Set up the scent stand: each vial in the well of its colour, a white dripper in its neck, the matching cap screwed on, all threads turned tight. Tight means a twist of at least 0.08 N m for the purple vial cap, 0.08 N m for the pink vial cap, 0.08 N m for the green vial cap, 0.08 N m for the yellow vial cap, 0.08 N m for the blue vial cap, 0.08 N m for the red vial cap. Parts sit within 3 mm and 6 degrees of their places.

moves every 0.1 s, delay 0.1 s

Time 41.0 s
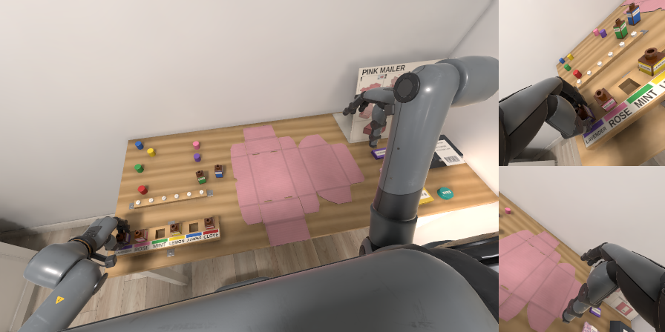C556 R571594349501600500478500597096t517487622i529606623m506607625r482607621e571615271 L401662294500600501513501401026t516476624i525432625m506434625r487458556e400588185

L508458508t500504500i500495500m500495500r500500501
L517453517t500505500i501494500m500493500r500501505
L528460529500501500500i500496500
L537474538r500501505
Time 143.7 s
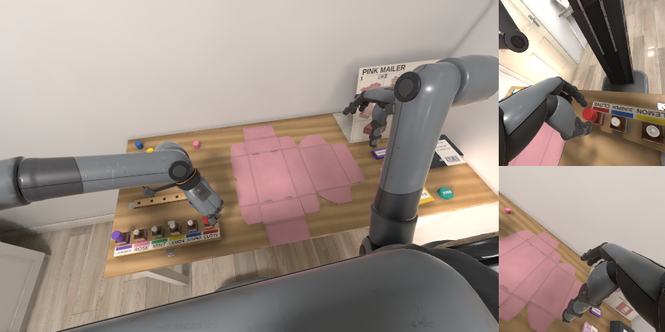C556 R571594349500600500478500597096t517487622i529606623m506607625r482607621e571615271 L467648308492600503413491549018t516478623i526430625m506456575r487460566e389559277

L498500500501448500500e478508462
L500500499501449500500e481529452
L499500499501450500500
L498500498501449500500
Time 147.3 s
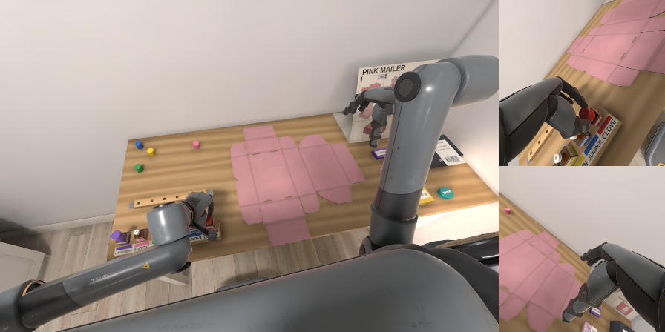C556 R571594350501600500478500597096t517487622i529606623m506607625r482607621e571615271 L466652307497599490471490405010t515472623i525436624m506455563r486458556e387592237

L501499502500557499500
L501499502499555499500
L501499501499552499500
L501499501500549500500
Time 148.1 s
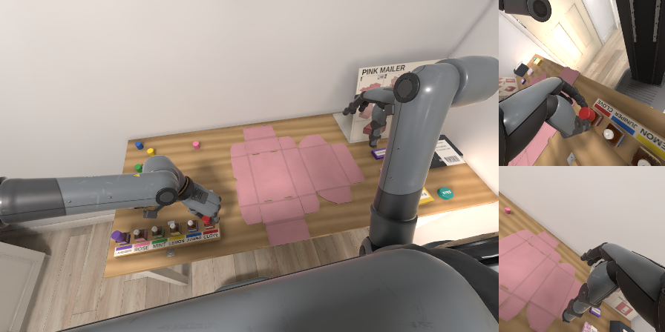C556 R571594349501600500478500597096t517487622i529606623m506607625r482607621e571615271 L467652307491600503405491529010t516472623i525436624m506455563r486458556e384559270

L502499498499558501500
L502499498499559501500e532502532
L501499498499560501500
L500499498499560501500
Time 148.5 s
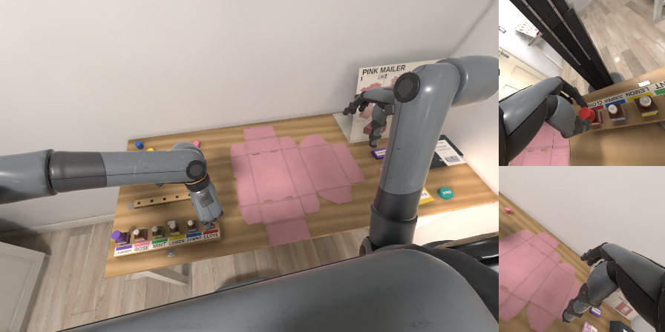C556 R571594349501600500478500597096t517487622i529606623m506607625r482607621e571615271 L468652307497600509459491591010t516472623i525436624m506455563r486458556e396560284

L500499498500560501500e532497523
L499499498500560501500
L498499498500560501500
L498499499500559501500e520489513
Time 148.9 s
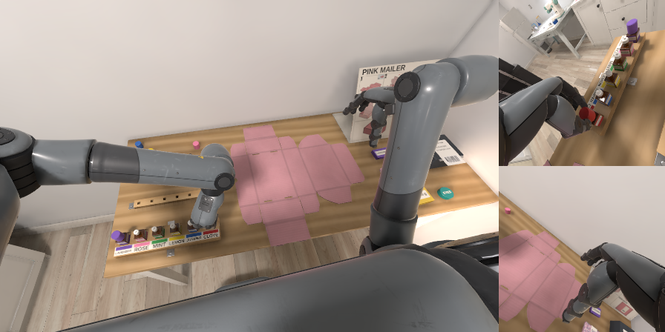C556 R571594349501600500478500597096t517487622i529606623m506607625r482607621e571615271 L468652306505600508545491589010t516472623i525436624m506455563r486458556e408559293

L499500499500555501500e521480514
L499500499500547501500
L499499500500534500500t503489497i499511497
L500499500500517500500t501498500i500502500
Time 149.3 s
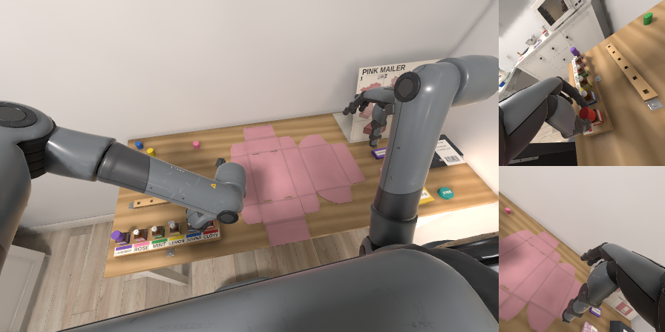C556 R571594349501600500478500597096t517487622i529606623m506607625r482607621e571615271 L467652305508600502594492534010t516472623i525436624m506455563r486458556e416553298

L500498500501500500500t500501500i500499500
L501495500501482500500t500502500i500499500
L501493500500467500500t500502500i500499500
L502493500500455500500t500502500i500498500e488505494
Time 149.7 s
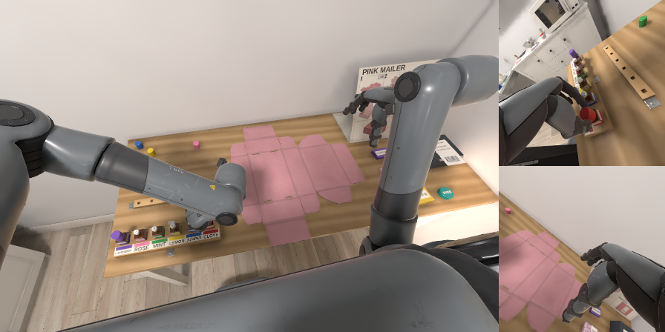C556 R571594349501600500478500597096t517487622i529606623m506607625r482607621e571615271 L467651305508600504590491542013t517475623i525434625m506455563r486458556e416552298

L502494501500448500500t500502500e485505492
L502497502500445499500e483508490
L501500502500445499500i500499500m500500502r500501502
L500500501500446499500t500501500i500498500m500500506r500501505
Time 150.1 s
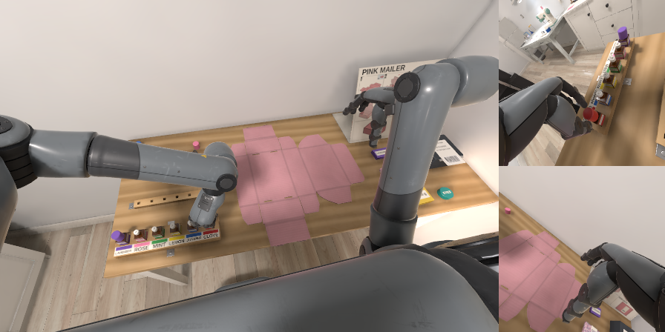C556 R571594349501600500478500597096t517487622i529606623m506607625r482607621e571615271 L468649306503600509535491593016t517476623i525432625m506455563r486458557e410555295

L500499502500445500500m500502507r500501505e475502483
L500500502500446500500m500501508r500501506
L500500502500446499500i500499500r500501505
L499500502500446499500m500499504r500501505e471497474
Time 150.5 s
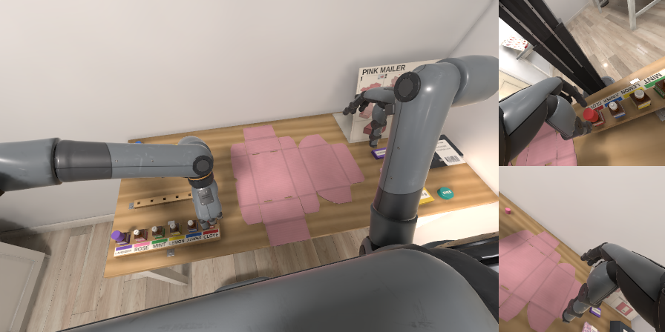C556 R571594349501600500478500597096t517487622i529606623m506607625r482607621e571615271 L468649307496600509465490593017t516477623i526431625m506457570r487459562e399556287

L498500502501446500500
L498501501501445500500m500500502e474491472
L498501501501446499500
L498500500501450499500e477506465
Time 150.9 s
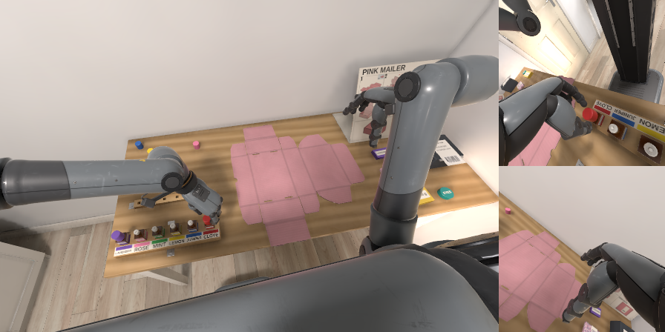C556 R571594349501600500478500597096t517487622i529606623m506607625r482607621e571615271 L467649308490599502405490529018t516477623i526430625m506456574r487460567e387554276

L499499499500452499500e479530454
L499499499501453499500
L497500499501452500500
L499500498502451500500
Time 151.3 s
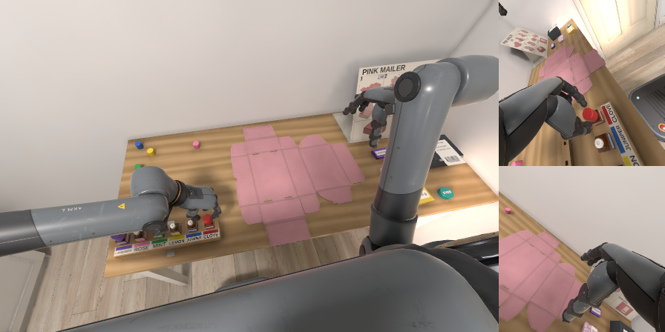C556 R571594349501600500478500597096t517487622i529606623m506607625r482607621e571615271 L466649308491599494410490458017t516477623i526430625m506456575r487460567e379563259

L499500498502448501500
L499500499502446501500
L500500499501446500500
L500502498501445500500
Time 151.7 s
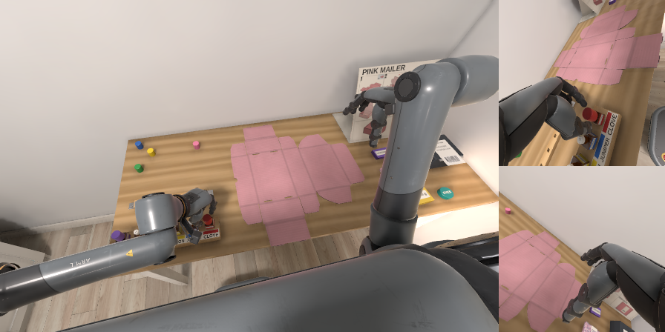C556 R571594350501600500478500597096t517487622i529606623m506607625r482607621e571615271 L466649307497599489465489407017t516477623i526430625m506456575r487460567e381581243

L500504498501445501500e537548490
L500506498501444502500e544546496
L501506498501445502500t500499500i500501500e549543498
L502504497501452501500t500495500i499505500e548536498
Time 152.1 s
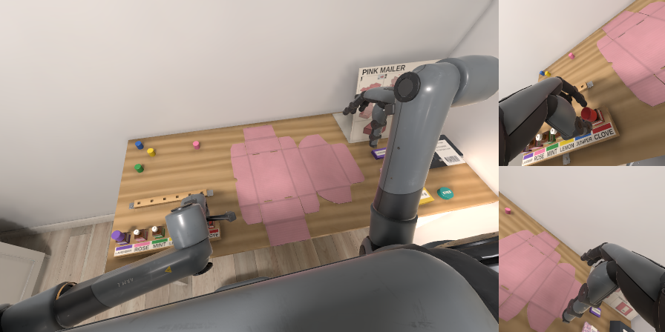C556 R571594350501600500478500597096t517487622i529606623m506607625r482607621e571615271 L466652306506599490544489411017t516477623i526430625m506456575r487460567e396601238

L502501498500460501500e543527499
L501500498500475501500i499505500
L501499499500490501500t501496500
Lt501496499i499506498m500500499
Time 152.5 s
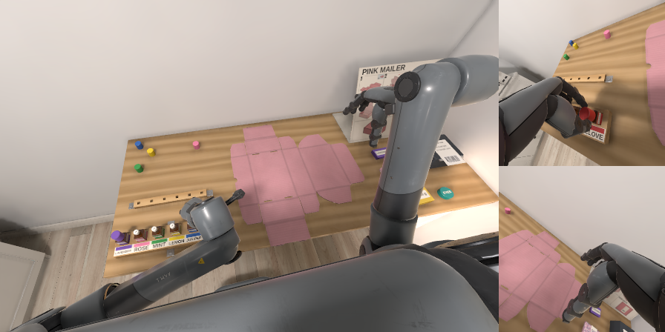C556 R571594349501600500478500597096t517487622i529606623m506607625r482607621e571615271 L466652306509599494581489442012t516473623i525434625m506456575r487460567e412612237

Lt502489497i499513496m500500497r500500497
Lt502482495i498519493
Lt502482494m500500497r500500497
Lt503481494i499519493m500500497r500500497
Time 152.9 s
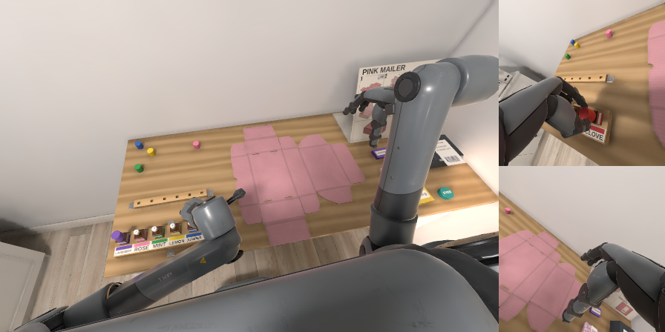C556 R571594349501600500478500597096t517487622i529606623m506607625r482607621e571615271 L466652306508599494581490442009t515472623i525436625m506456572r487460564e413612237

L500500500500503500500m500500497r500500497
L500500500500516500500t504482495m500500497r500500497
L500500501500531500500m500500497r500500497
L499500502500544500500e455470503
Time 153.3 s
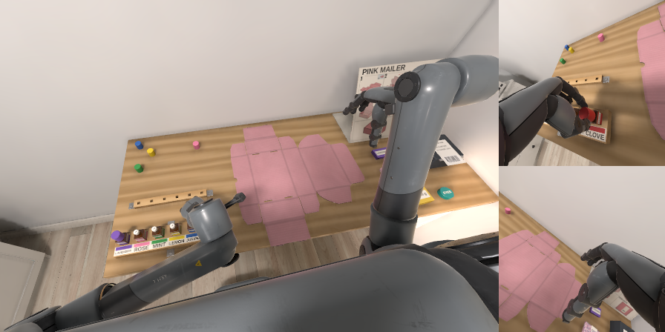C556 R571594349501600500478500597096t517487622i529606623m506607625r482607621e571615271 L466652306507600493571490430009t515471623i525436625m506456569r487460561e410611237

L499500502500552500500m500500497r500499497
L499500502500556500500
L500500501500557499500m500500497e458452508
L501500501499557499500m500499498r500499499
